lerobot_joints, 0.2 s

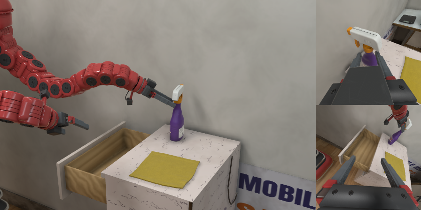R joints 40 28 -20 4 52 -33 74, 674 -16 1036, -6 82 -57, 91 28 30, 80. L joints 21 19 -11 16 -39 -23 26, 827 405 1022, 67 53 -52, 62 -78 1, 43. Torso joints 680. Camera 1496 -916 1590, -45 81 -36, 87 49 1
{"right_j1.pos": 39.5, "right_j2.pos": 27.9, "right_j3.pos": -19.8, "right_j4.pos": 3.8, "right_j5.pos": 52.1, "right_j6.pos": -33.4, "right_j7.pos": 74.1, "right_grip.pos": 100, "left_j1.pos": 21.3, "left_j2.pos": 18.9, "left_j3.pos": -10.9, "left_j4.pos": 16.1, "left_j5.pos": -39.2, "left_j6.pos": -22.9, "left_j7.pos": 25.7, "left_grip.pos": 54, "t1.pos": 680.2}

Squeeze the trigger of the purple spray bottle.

{"right_j1.pos": 39.5, "right_j2.pos": 27.9, "right_j3.pos": -19.8, "right_j4.pos": 3.8, "right_j5.pos": 52.1, "right_j6.pos": -33.4, "right_j7.pos": 74.1, "right_grip.pos": 100, "left_j1.pos": 28.8, "left_j2.pos": 17.0, "left_j3.pos": -14.4, "left_j4.pos": 19.9, "left_j5.pos": -29.0, "left_j6.pos": -24.5, "left_j7.pos": 4.7, "left_grip.pos": 61, "t1.pos": 680.2}
